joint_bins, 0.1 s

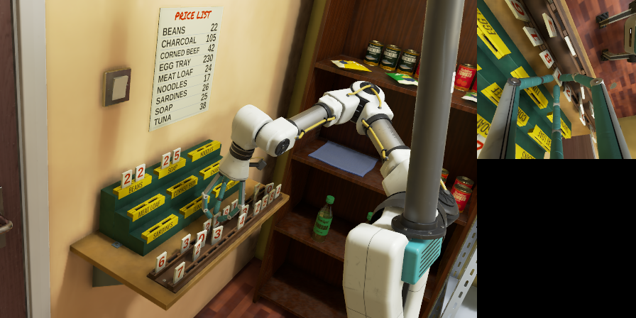R joints 126 38 -104 130 93 -77 -41, 553 -59 54, 18 4 -98, -65 76 -9, 16, tips 0 -14 200, 13 7 199, -13 8 199. Torso joints 180. Base. Camera -80 733 711, 54 -72 -43, -74 -65 17

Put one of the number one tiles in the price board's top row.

128 128 128 128 128 128 128 12 128 129 128 127 128 128 129 127 128 128 128 128 128
